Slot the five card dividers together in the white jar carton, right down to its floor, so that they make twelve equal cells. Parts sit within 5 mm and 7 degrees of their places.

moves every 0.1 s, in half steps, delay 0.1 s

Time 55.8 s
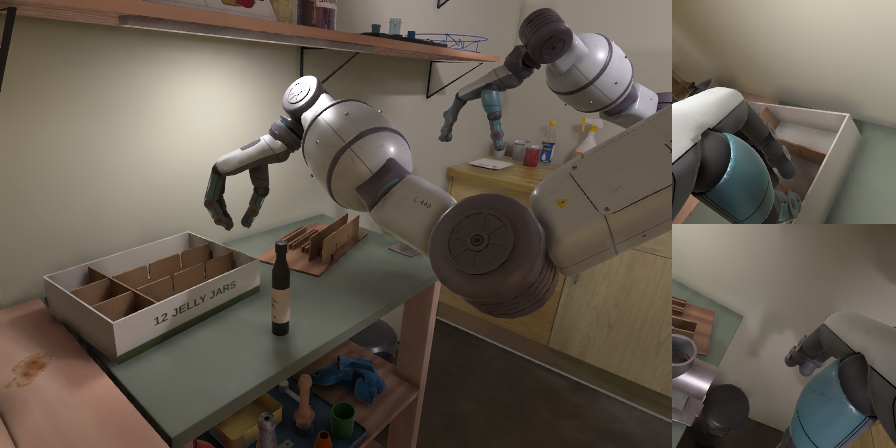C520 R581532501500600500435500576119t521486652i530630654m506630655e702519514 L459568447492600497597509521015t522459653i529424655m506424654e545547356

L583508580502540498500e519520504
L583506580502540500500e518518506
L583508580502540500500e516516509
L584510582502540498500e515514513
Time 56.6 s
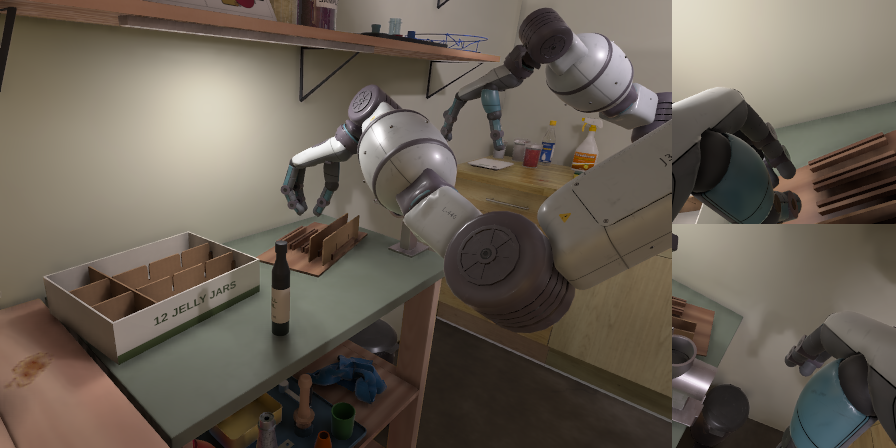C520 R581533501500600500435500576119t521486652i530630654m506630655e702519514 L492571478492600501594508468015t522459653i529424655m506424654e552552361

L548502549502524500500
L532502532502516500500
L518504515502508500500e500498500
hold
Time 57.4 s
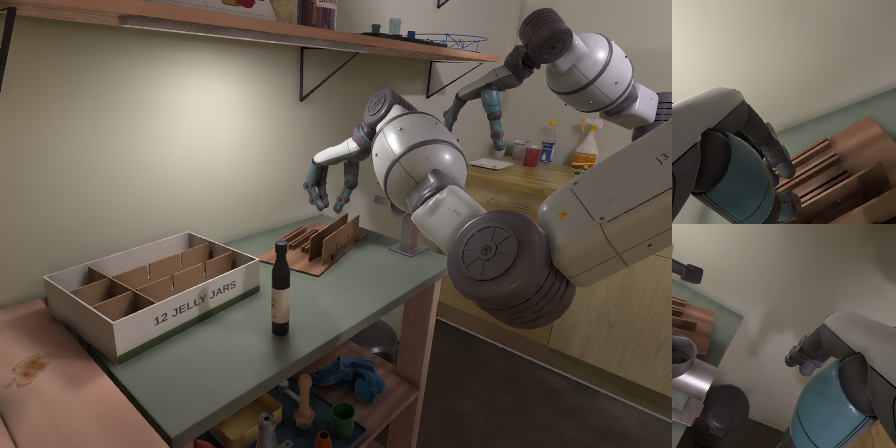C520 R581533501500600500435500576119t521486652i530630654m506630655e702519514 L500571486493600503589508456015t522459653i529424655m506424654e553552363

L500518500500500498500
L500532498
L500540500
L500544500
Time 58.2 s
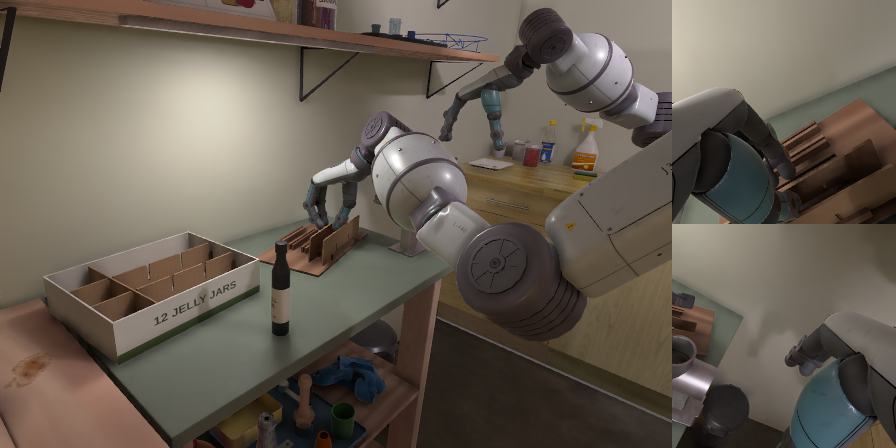C520 R581533501500600500435500576119t521486652i530630654m506630655e702519514 L500584486494600503589507456010t522457653i529428654m506427654e556556362

Lt499496500i500504500m500505500
Lt499496500i500504500m500505500
Li500505500m500505500
Lt500496500m500505500
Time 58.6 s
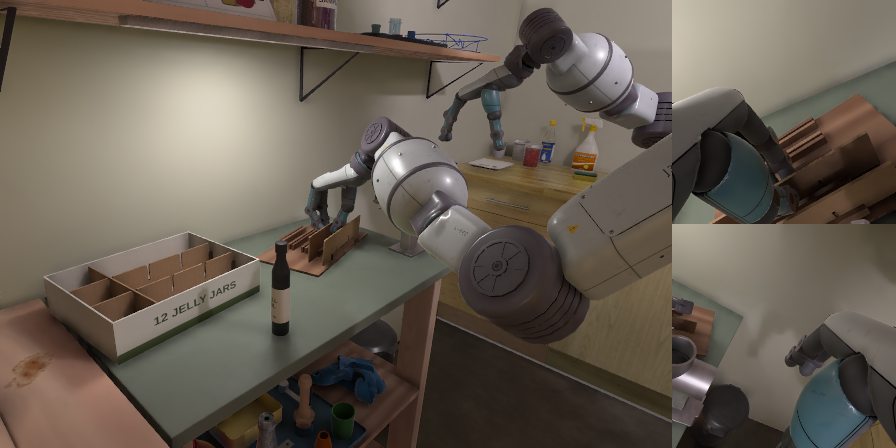C520 R581533501500600500435500576119t521486652i530630654m506630655e702519514 L500585486494600503589507456001t521454653i529432655m506432654e557556361

Lt500498499i500501499m500500499
Lt501493498i500503498m500500499
Lt501489496i500505497m500501498
Li500507497m500503498
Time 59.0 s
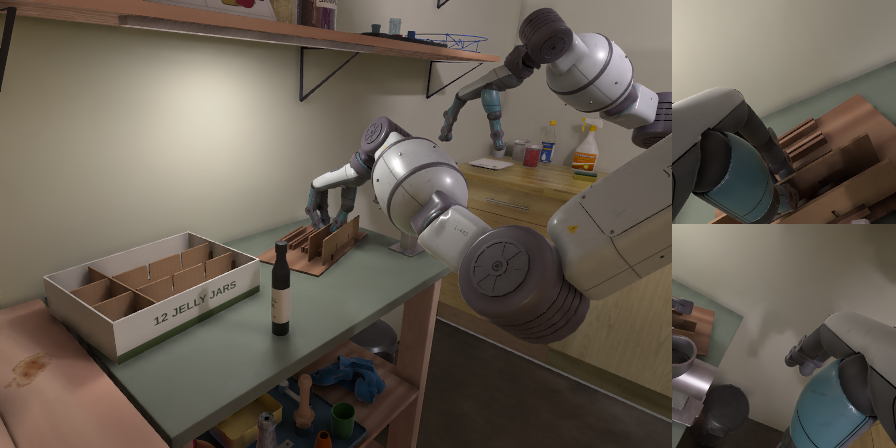C520 R581533501500600500435500576119t521486652i530630654m506630655e702519514 L500585486494600503589507456000t521452653i529433654m506432654e557556361

Lt501490497m500504499
hold
L500494500
L500478500
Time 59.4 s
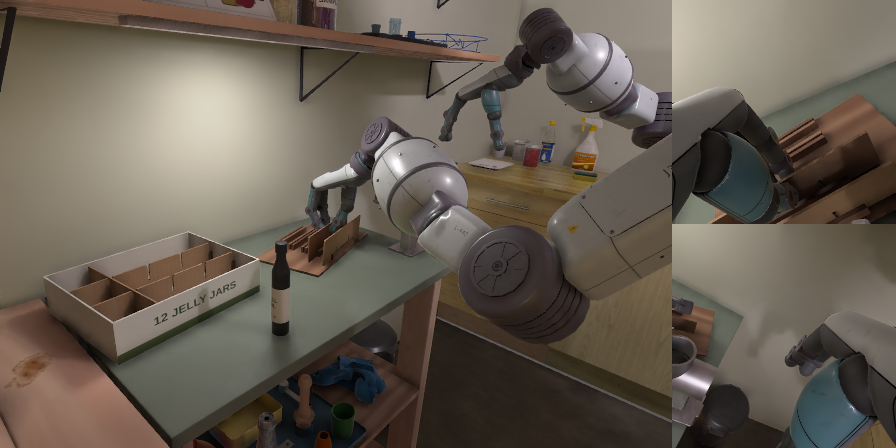C520 R581533501500600500435500576119t521486652i530630654m506630655e702519514 L500585486494600503589507456000t521452653i530433654m506433654e557556361

L500454498
L495424495500498500500e477478505
L487408487500492500500e471472507
L466408469500482500500
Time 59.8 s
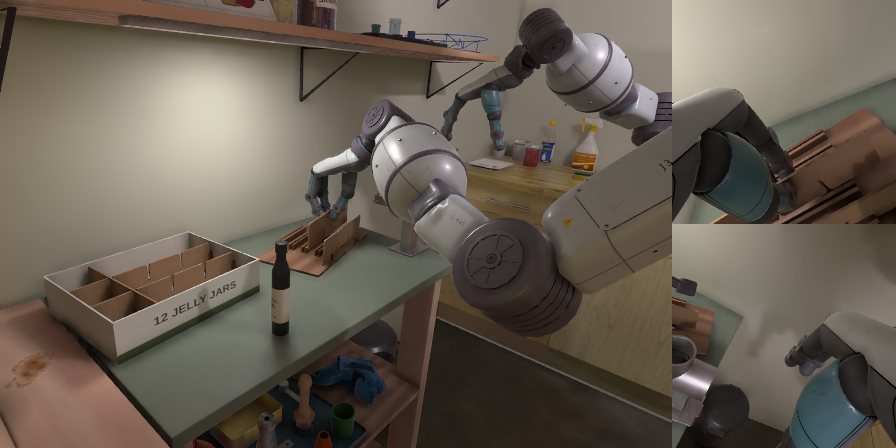C520 R581533501500600500435500576119t521486652i530630654m506630655e702519514 L499572484493600504590508458000t521452653i530433654m506433654e553553362

L448428452500472500500
L434458441498464500500
L428484436498460500500
L426498433498460500500
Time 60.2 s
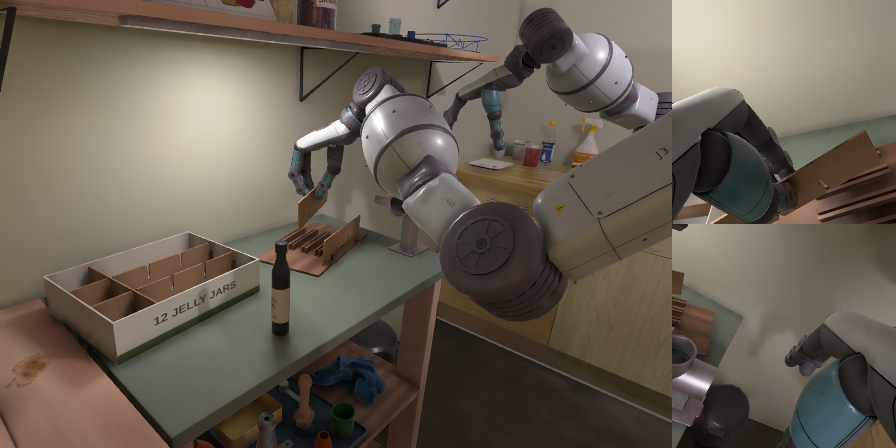C520 R581533501500600500435500576119t521486652i530630654m506630655e702519514 L485562472493600502598508483000t521452653i530433654m506433654e550550362

L424500433498460500500e486488491
L426500435498460500500e484484493
L426498433498458500500e485484497
L426500433498458500500e488484501
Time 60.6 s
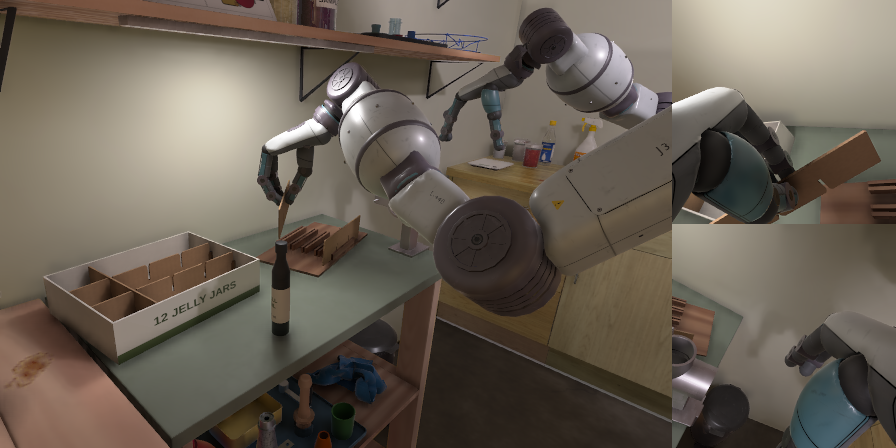C520 R581532501500600500435500576119t521486652i530630654m506630655e702519514 L472561460493600500599507507000t521452653i530433654m506433654e547547361

L426502433498460500500e486484503
L426500433498460500500e484480503
L426502433498460500500e483478506
L426500433498460502500e482474510
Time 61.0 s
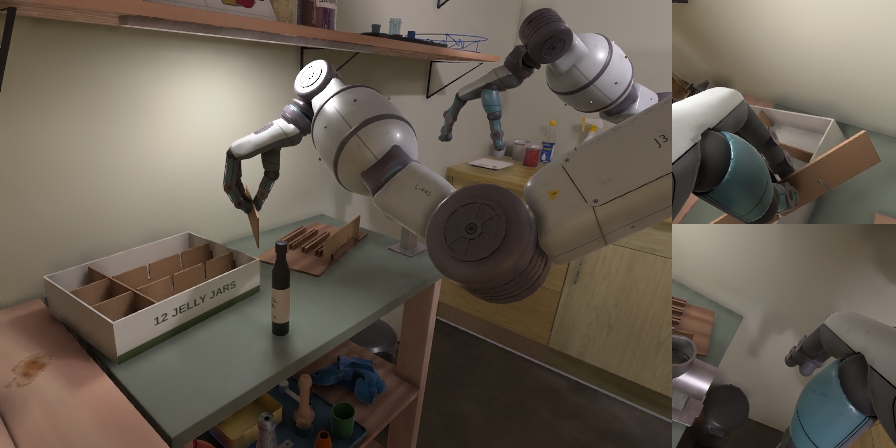C520 R581533501500600500435500576119t521486652i530630654m506630655e702519514 L457561446494600497594507535000t521452653i530433654m506433654e544543362

L426500435498460502500e480472513
L426500435500458502500
L426500435500460500500
L426500435498460500500
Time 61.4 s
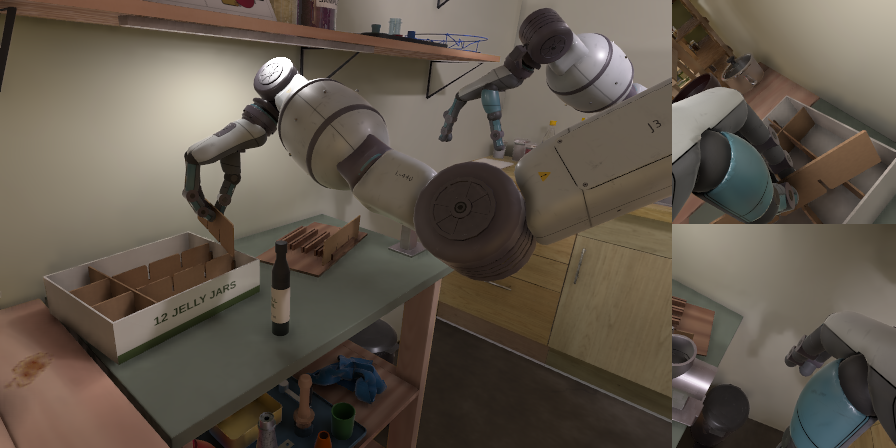C520 R581533501500600500435500576119t521486652i530630654m506630655e702519514 L440561431495600496578506562000t521452653i530433654m506433654e540537365

L428500436498462500500
L439504446498466502500
L451506456498474502500
L467512471498482502500
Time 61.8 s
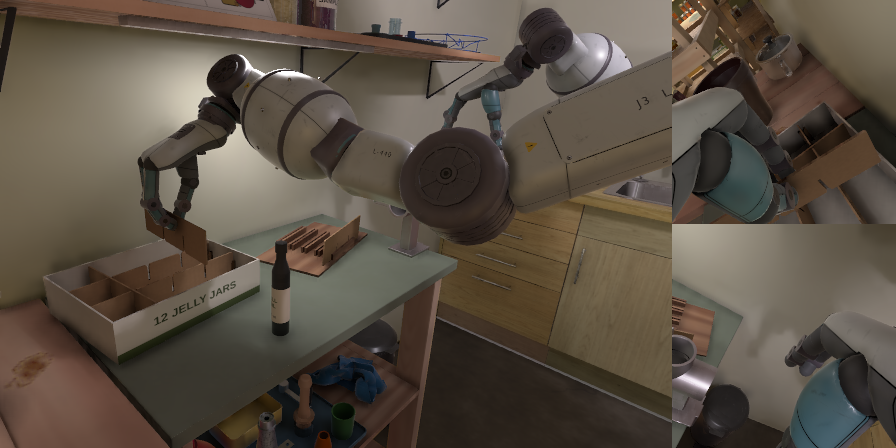C520 R581533501500600500435500576119t521486652i530630654m506630655e702519514 L428562420496600494563507578000t521452653i530433654m506433654e535528370

L480514482498488502500
L490514494
L496510499
L500506500
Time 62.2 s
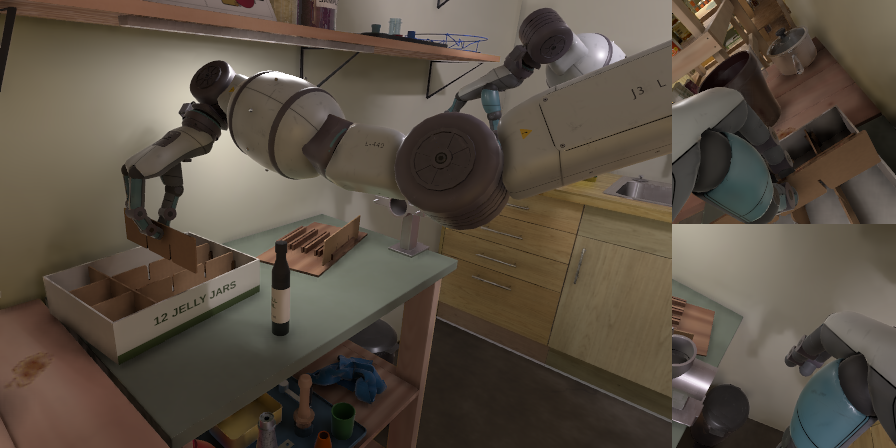C520 R581533501500600500435500576119t521486652i530630654m506630655e702519514 L426564419496600493560508580000t521452653i530433654m506433654e535526371

hold
hold
hold
L496504501497498495500
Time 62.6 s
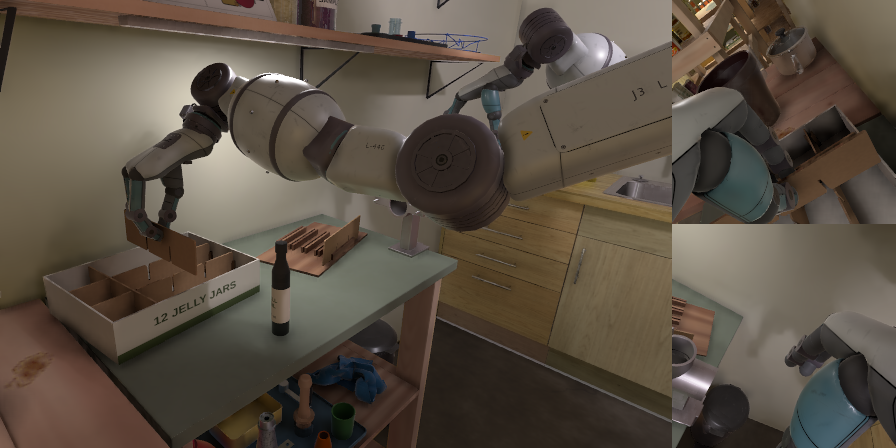C520 R581533501500600500435500576119t521486652i530630654m506630655e702519514 L426565419495600493560508580000t521452653i530433654m506433654e535527371

L492510502494498491500
L490518502493498489500
L494524501494498493500
L496526501497498497500i500506498m500504498
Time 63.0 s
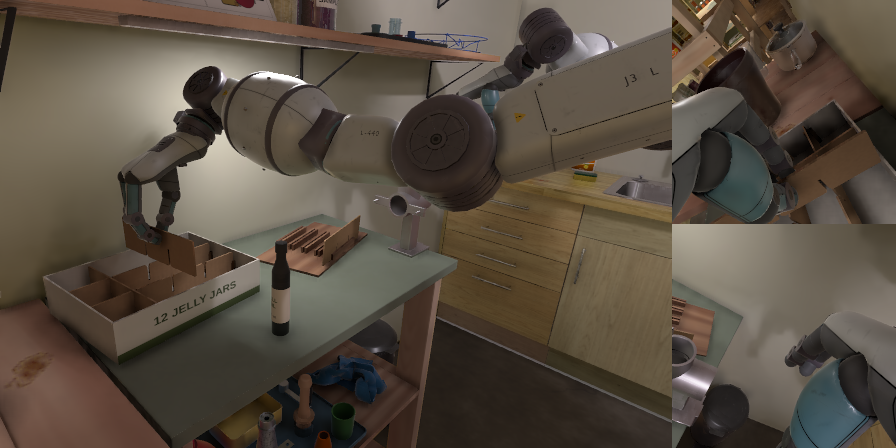C520 R581533501500600500435500576119t521486652i530630654m506630655e702519514 L425568419502599489559507581000t521452653i530433654m506433654e534521377

L497526503
L500526498502500502500
L503524497503500505500
L505526495504500507500
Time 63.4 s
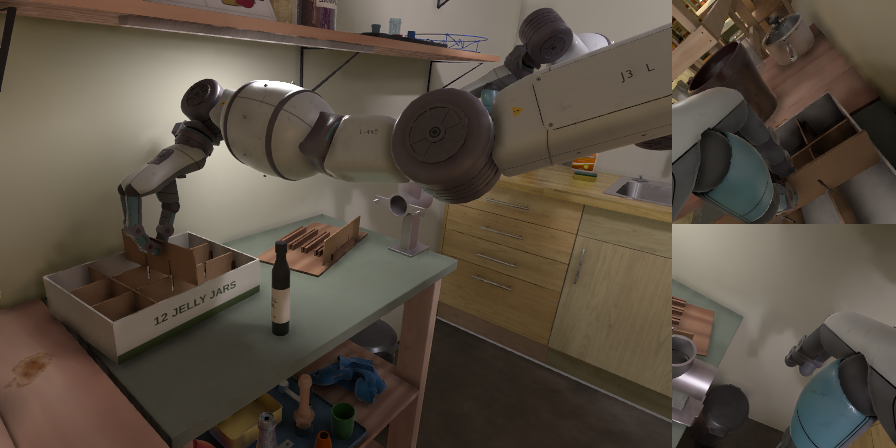C520 R581533501500600500435500576119t521486652i530630654m506630655e702519514 L425573419501600490558507581000t521452653i530433654m506433654e535522377

L505530497503500505500
L502536498503500503500
L500542500
L500546500
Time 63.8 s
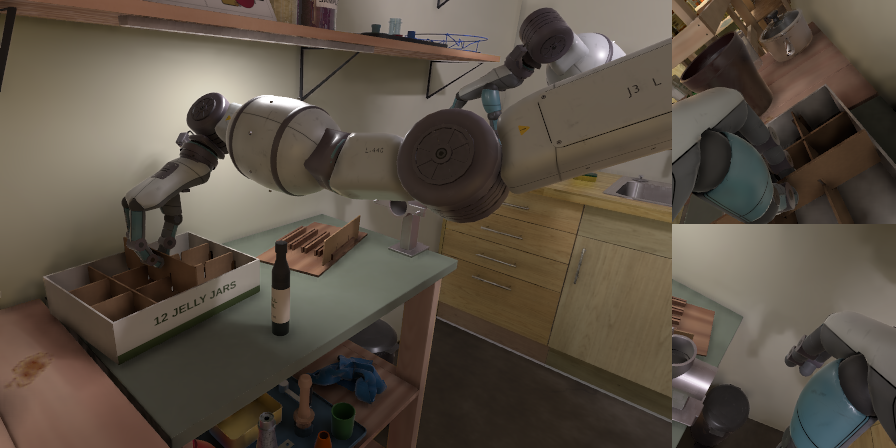C520 R581533501500600500435500576119t521486652i530630654m506630655e702519514 L425580418498600492558508581000t521452653i530433654m506433654e536526376

L500546500
L500538500
L500524500
L500512500
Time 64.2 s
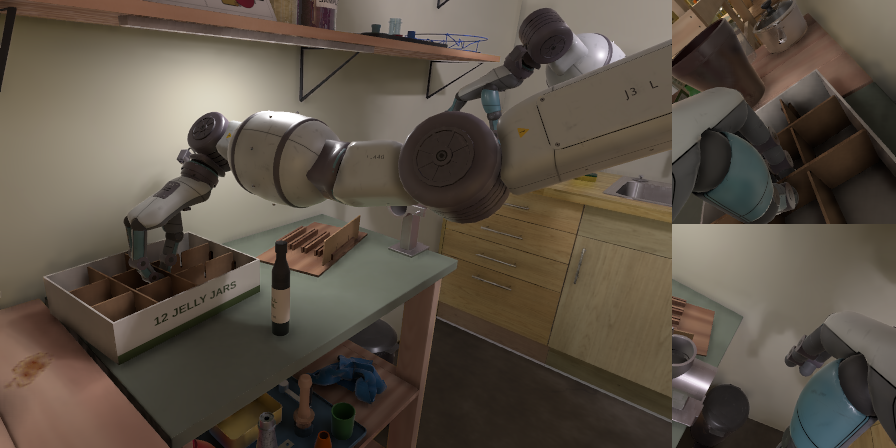C520 R581533501500600500435500576119t521486652i530630654m506630655e702519514 L425586418498600492558508581000t521452653i530433654m506433654e537526377

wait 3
Lt500495499i500503499m500502499
L500504500t501500500i500500501m500501500
L500502500t500501500i500499500m500499500
Lm500499500
L500500500t500501499i500499499m500498499
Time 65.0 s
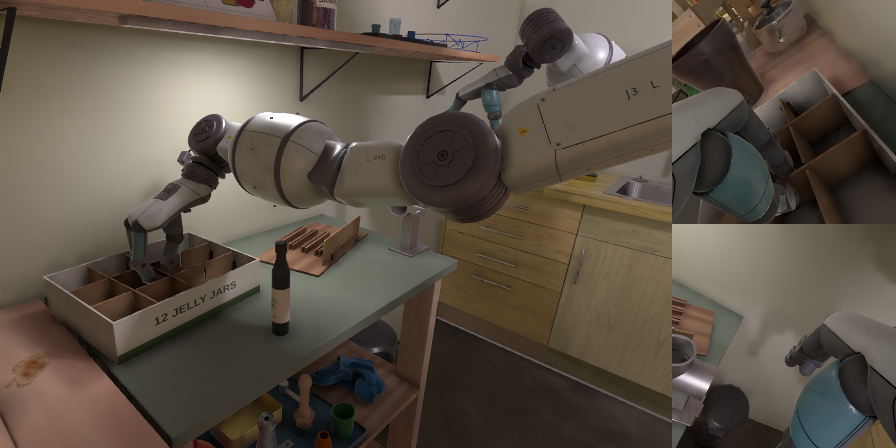C520 R581533501500600500435500576119t521486652i530630654m506630655e702519514 L425586418498600492558508581001t521453653i530432654m506432654e537526377

L500496500t500501500i500498500m500498500
L500484500t500505500i500494500m500495500
L502466502t500506500i500493500m500493500
L507436505500504500500t500505500m500494500e491500477
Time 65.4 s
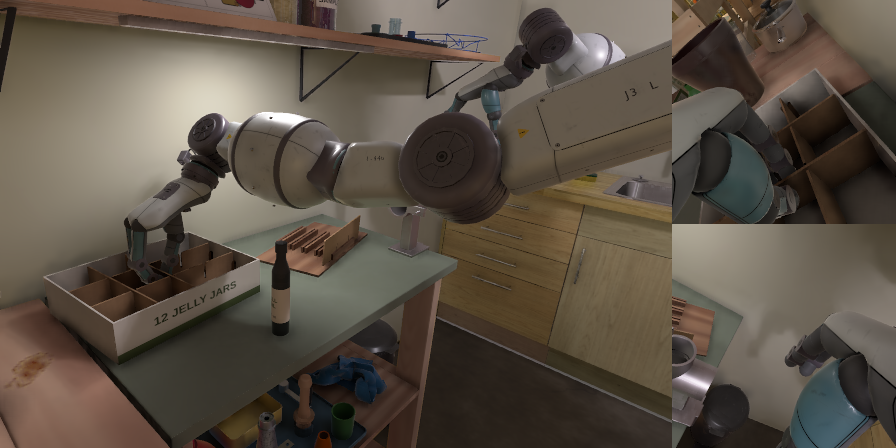C520 R581533501500600500435500576119t521486652i530630654m506630655e702519514 L425584418498600492558508581007t521456653i530429654m506429654e537527376

L517416511500508500500
L537416527500518500500
L559438546502528498500
L574468557500536498500
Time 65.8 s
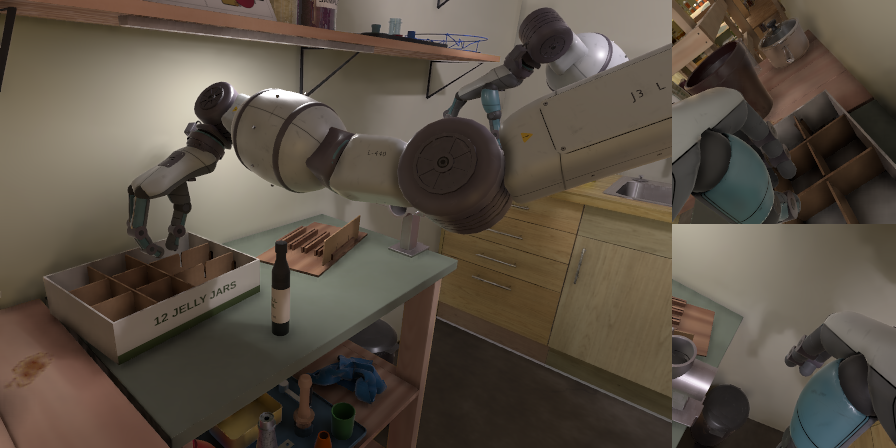C520 R581533501500600500435500576119t521486652i530630654m506630655e702519514 L431569422497600493565508576015t521460653i530424654m506424654e537531369

L579490562500540500500
L581504562502540500500e527550465
L581506562502540498500e524542470
L579506562502540498500e523536476
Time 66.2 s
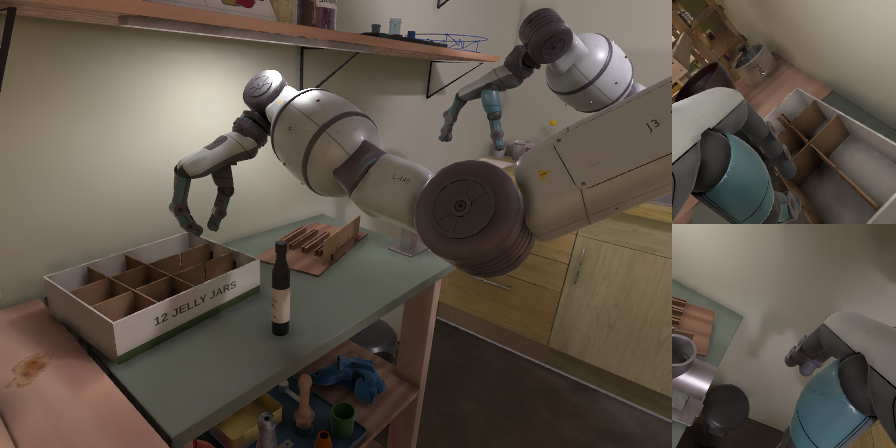C520 R581533501500600500435500576119t521486652i530630654m506630655e702519514 L446567434494600494583508556015t521460653i530424654m506424654e543541363

L582508564502540498500e524536480
L582506564502540500500e523532483
L581506562502540500500e521528485
L579506562502540498500e520524487
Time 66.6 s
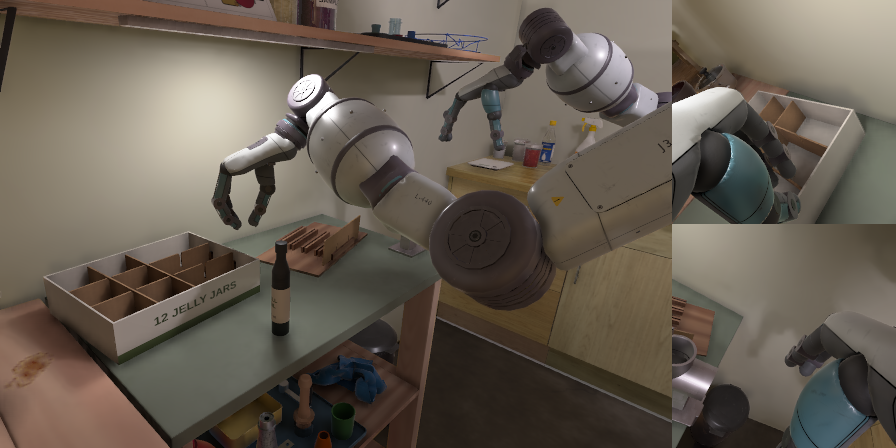C520 R581533501500600500435500576119t521486652i530630654m506630655e702519514 L464568449493600496596508527015t521460653i530424654m506424654e547548359

L579506562502540498500e518522490
L579506562502540500500e517520492
L579506562502540500500e517518494
L579506562502540500500e514514497
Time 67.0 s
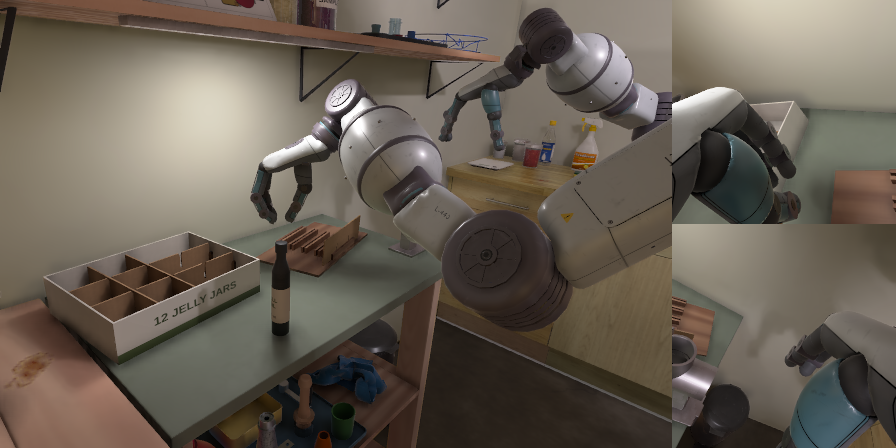C520 R581533501500600500435500576119t521486652i530630654m506630655e702519514 L480569461492600499600508500015t521460653i530424654m506424654e551552357

L579506562502538498500
L579508562502538498500
L577504561504540499500
L572506556502538500500
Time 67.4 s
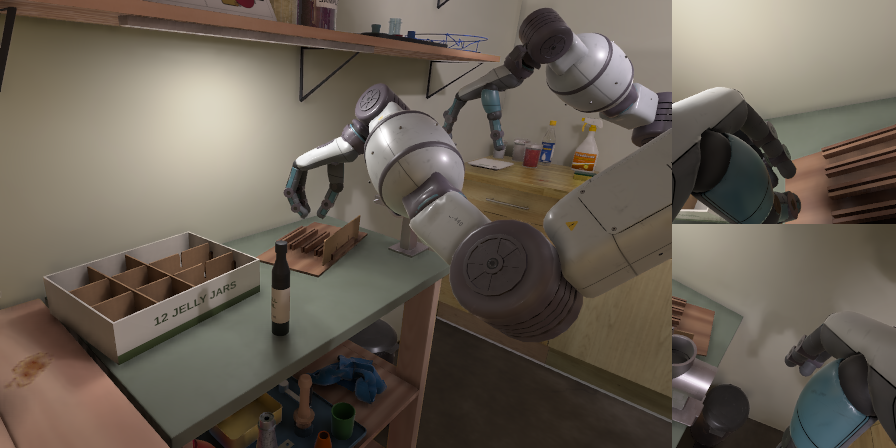C520 R581533501500600500435500576119t521486652i530630654m506630655e702519514 L494570472493600501597507476015t521460653i530424654m506424654e554555358

L564504549502532500500e505504503
L547504537502524498500
L530502524502516498500
L513500511
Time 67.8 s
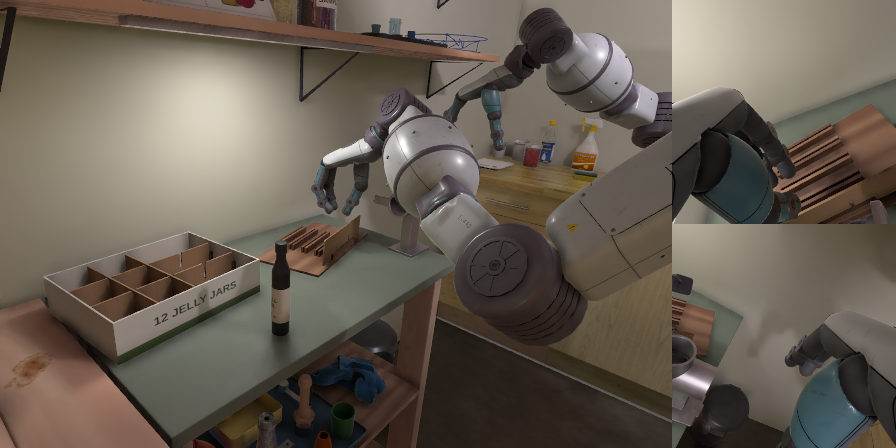C520 R581533501500600500435500576119t521486652i530630654m506630655e702519514 L507571482493600503589507456015t521460653i530424654m506424654e554555359

L505500505502502500500
hold
hold
hold
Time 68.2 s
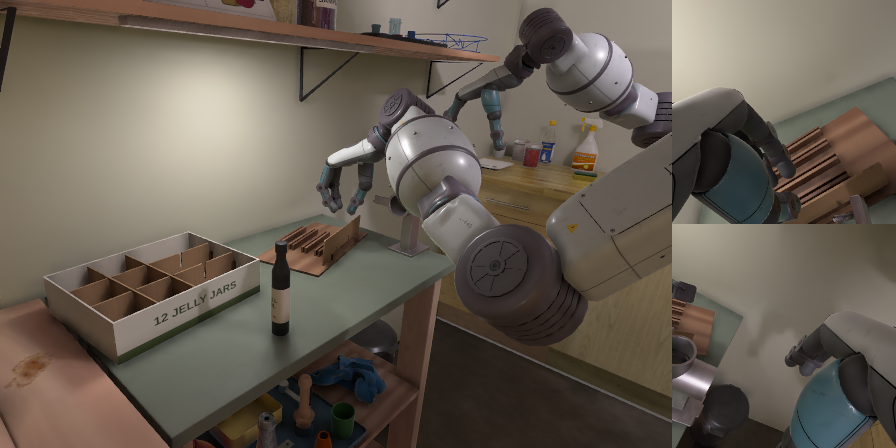C520 R581533501500600500435500576119t521486652i530630654m506630655e702519514 L507571482493600504589508455015t521460653i530424654m506424654e555555359

L500512500
L500526498
L500540498
L500544500
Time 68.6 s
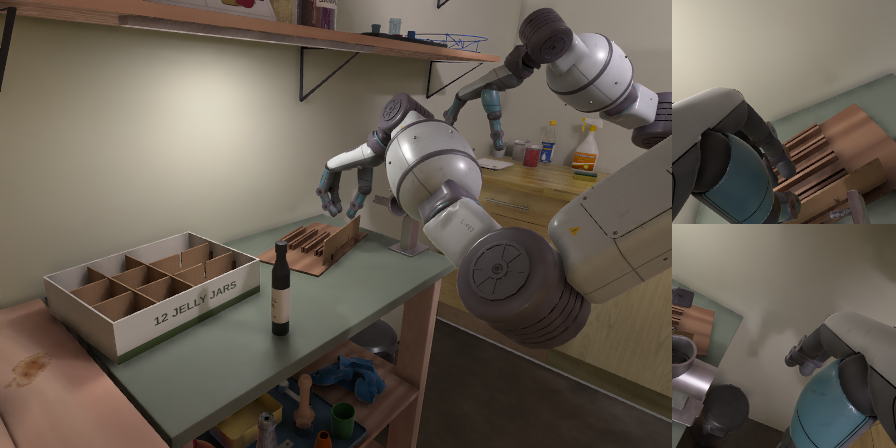C520 R581533501500600500435500576119t521486652i530630654m506630655e702519514 L507575482493600504589508455015t521460653i530424654m506424654e556557358

L500544500
L500538500t500499500m500501500
L500532500t500496500i500504500m500504500
L502526500
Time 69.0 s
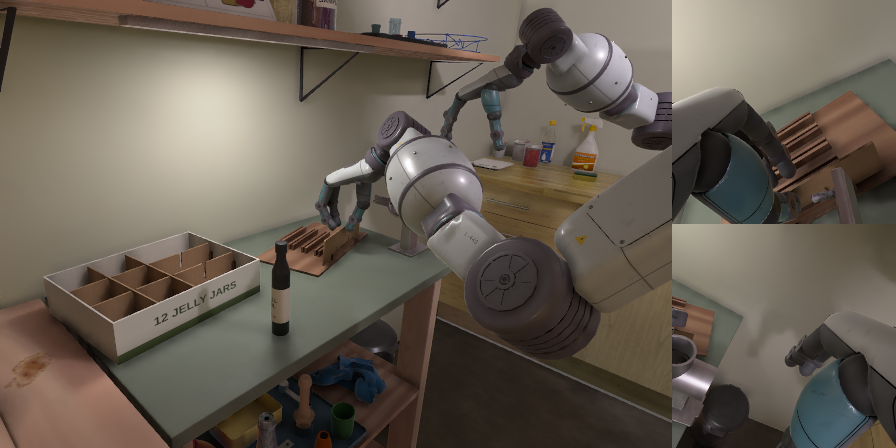C520 R581533501500600500435500576119t521486652i530630654m506630655e702519514 L507584482493600504589508455011t521458653i530426654m506426654e558559357

L502516500m500504500
Lt500497500i500504500m500504500
Lt500497500i500504500m500504500
Li500504500m500504500
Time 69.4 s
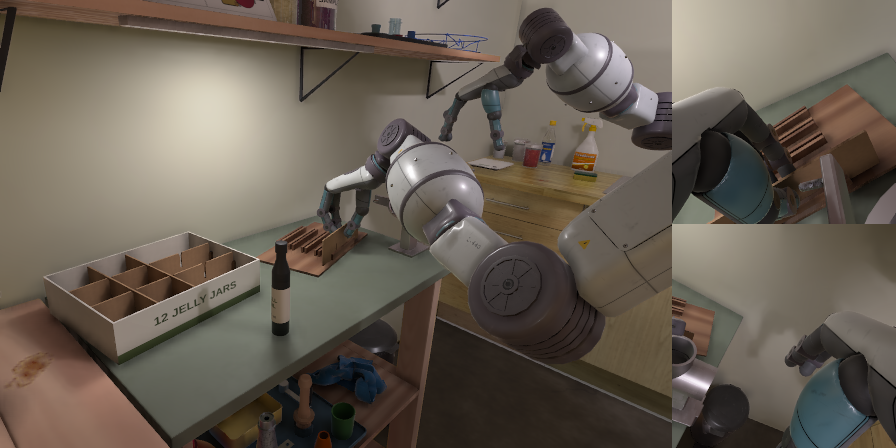C520 R581533501500600500435500576119t521486652i530630654m506630655e702519514 L508585482493600504589508455003t522454653i530431654m506431654e559559356

Lt500497500i500504500m500505500
Lt500497500i500504500
Lt500499500i500501500m501500500
L500490500t501494498i499502499m500500499
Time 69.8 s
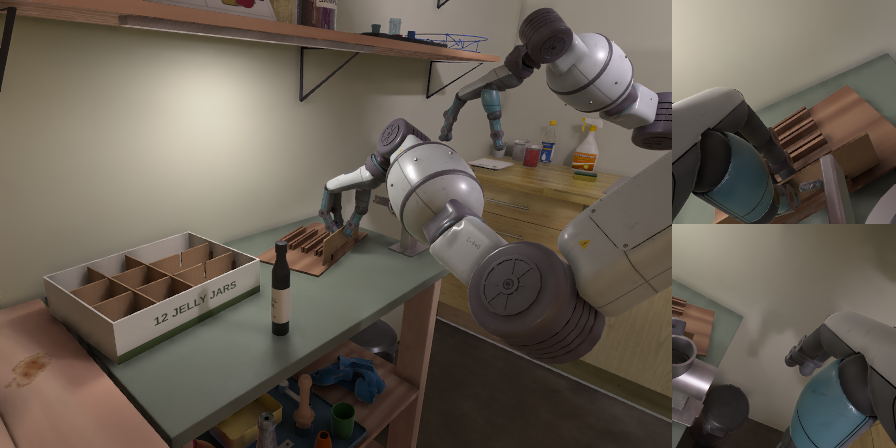C520 R581533501500600500435500576119t521486652i530630654m506630655e702519514 L508585482493600504589508455000t521454653i530433655m506433655e559559356

L498474500t501489496i499505497m500502498
L496444499m500503498e479482509
L493416495498496500500t501490497i500507497m500504498e472474514
L480404486500488500500e471470519
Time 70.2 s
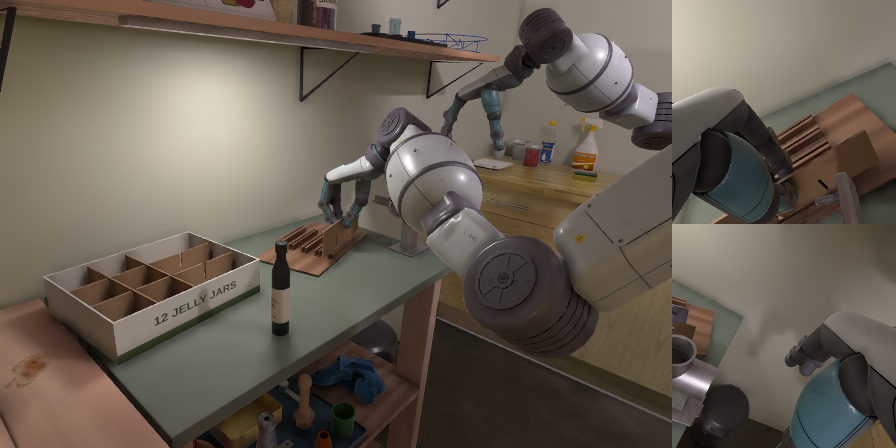C520 R581533501500600500435500576119t521486652i530630654m506630655e702519514 L507575482493600504589508456000t522451652i529433654m506433654e556557358

L461412472500478500500
L442438460498468500500
L432468454498462500500
L430490452498460498500
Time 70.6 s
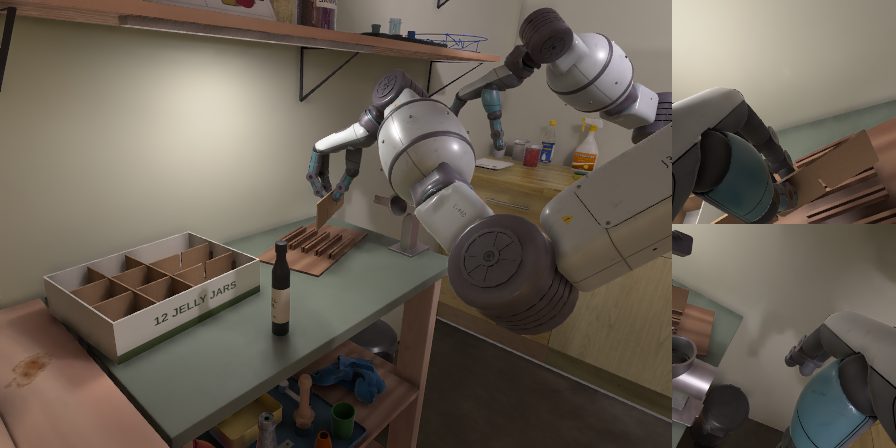C520 R581533501500600500435500576119t521486652i530630654m506630655e702519514 L497562475492600502596508474000t522451653i530433654m505433654e552552361

L428498451500458500500
L428498451500458500500e487486507
L429502450498458500500e485484507
L428500451498460500500e486482511
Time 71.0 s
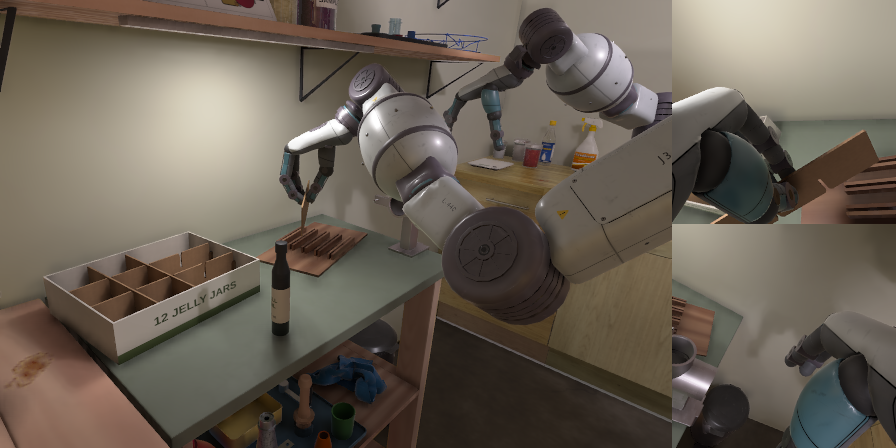C520 R581533501500600500435500576119t521486652i530630654m506630655e702519514 L481562463493600500600507507000t522451653i530433654m505433654e550550362

L428500453498460500500e489482515
L428500453498460502500e487480517
L429502450498458502500e486478520
L429502450498458502500
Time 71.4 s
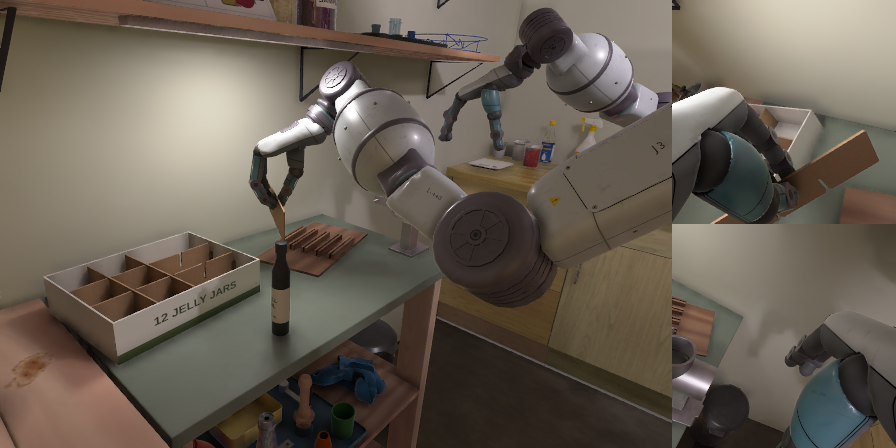C520 R581533501500600500435500576119t521486652i530630654m506630655e702519514 L466561453493600498594507534000t522451653i530433654m505433654e547546365

L428500451498460500500
L428500451498460500500
L428500453498460500500
L430500452498460502500
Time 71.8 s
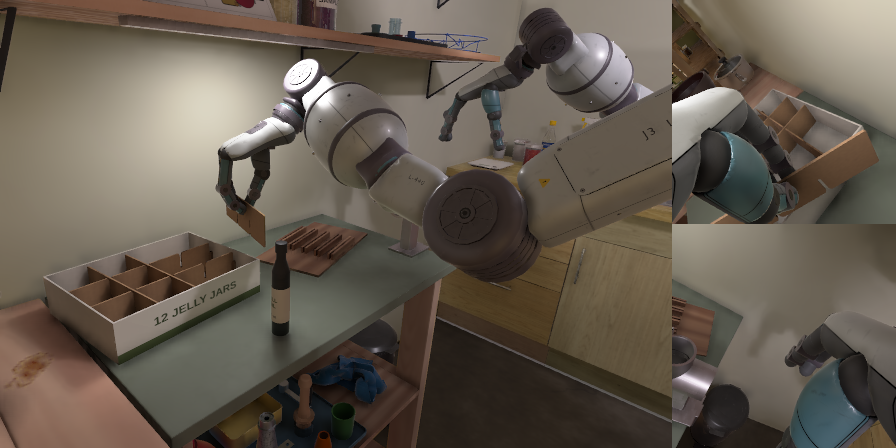C520 R581533501500600500435500576119t521486652i530630654m506630655e702519514 L454561445495600496583507556000t522451653i530433654m505433654e544540371

L430500452498460502500
L435502455498462502500
L442504462498468500500e477452528
L457508473500476500500e482460520
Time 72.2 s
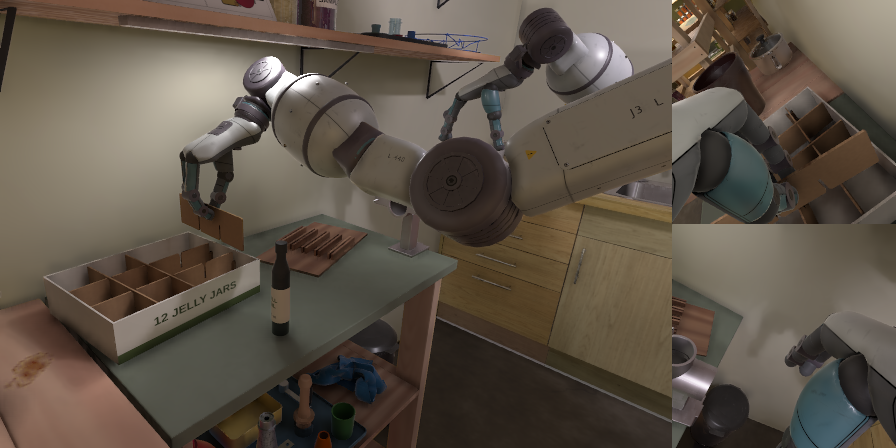C520 R581533501500600500435500576119t521486652i530630654m506630655e702519514 L439562435496600494564507577000t522451653i530433654m505433654e540531377

L469512480500482502500
L483514489
L493514495498496502500
L498510498
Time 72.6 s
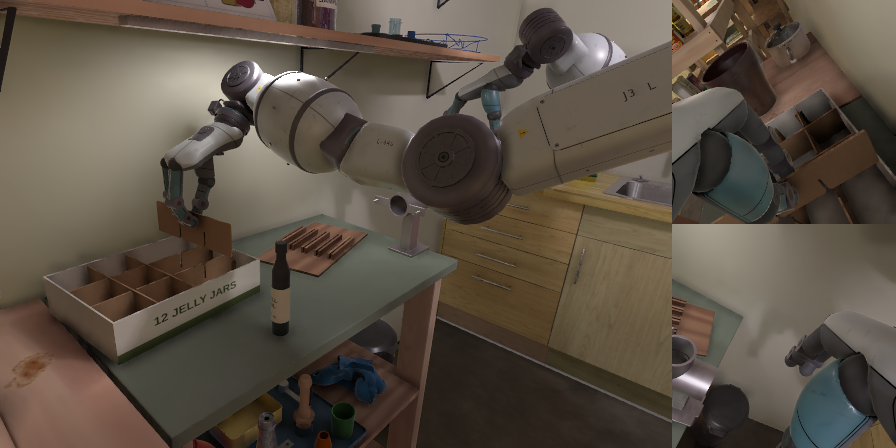C520 R581533501500600500435500576119t521486652i530630654m506630655e702519514 L436564433496600493558508581000t522451653i530433654m505433654e539527379

L500506500500500500500
hold
hold
L496506501497502497500
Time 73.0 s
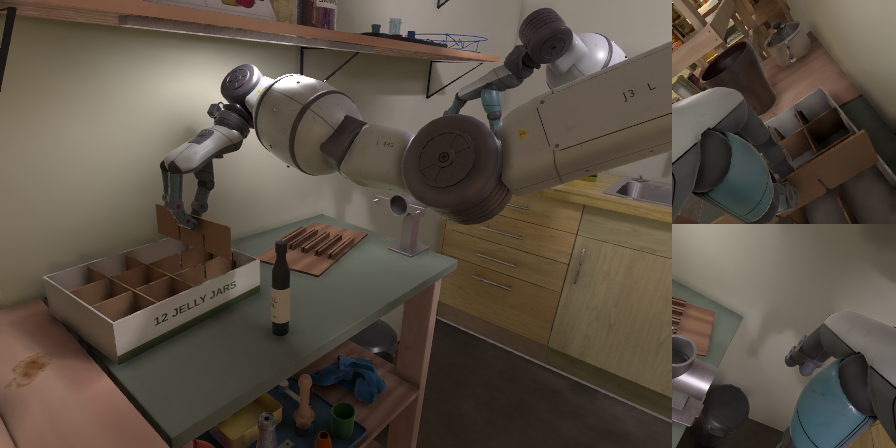C520 R581533501500600500435500576119t521486652i530630654m506630655e702519514 L436565433496600494559507581000t522451653i530433654m505433654e539527379

L494514499494502493500
L494520499494502493500t500491497i500507498
L498524500
L498526502
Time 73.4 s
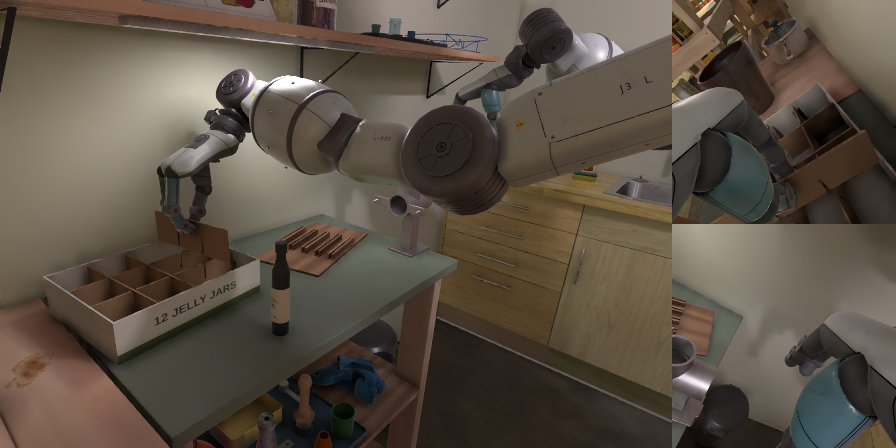C520 R581533501500600500435500576119t521486652i530630654m506630655e702519514 L435568432500600490560508580000t522451653i530433654m505433654e538525382

L498526502
L500524500503500503500
L503524497505500505500
L505528495506500507500
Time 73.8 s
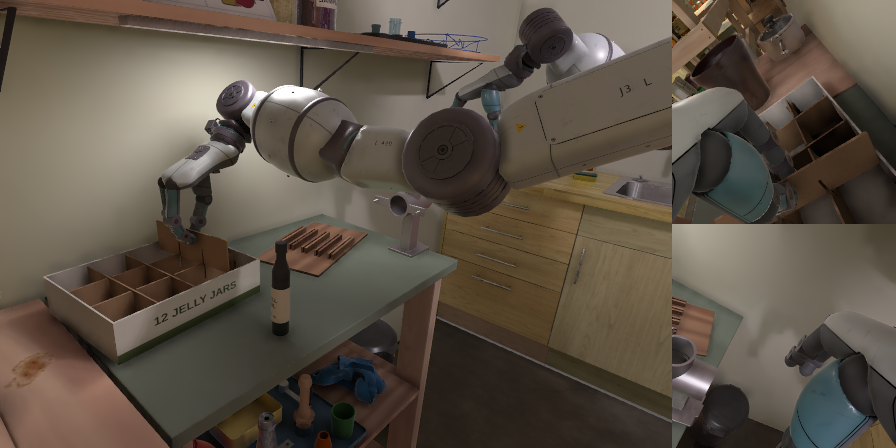C520 R581533501500600500435500576119t521486652i530630654m506630655e702519514 L435573432498600492560508580000t521452653i530433654m505433654e539527381

L503528497
L502536498
L500538500
L502544502500500500500
